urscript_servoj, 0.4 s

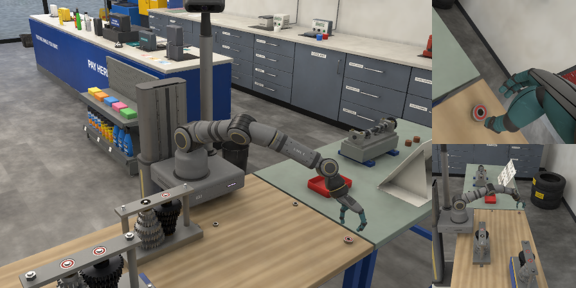R joints -10 63 33 61 -62 35 49, 627 283 893, 0 0 -100, 97 23 0, 46, tips 13 10 105, 20 68 105, 5 69 105. Torso joints 573. Base. Camera 1314 -787 1733, -74 53 -41, 59 81 0
servoj([-0.1817, 1.0913, 0.5695, 1.0688, -1.0890, 0.6028, 0.8598])
rq_move(110)
set_thumb([0.013, 0.010, 0.105])
set_index([0.020, 0.068, 0.105])
set_middle([0.005, 0.069, 0.105])
set_torso([0.573])
set_base([0.000, 0.000, 0.0000])

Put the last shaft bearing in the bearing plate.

servoj([-0.2115, 1.1514, 0.5225, 1.0481, -1.1168, 0.5527, 0.9042])
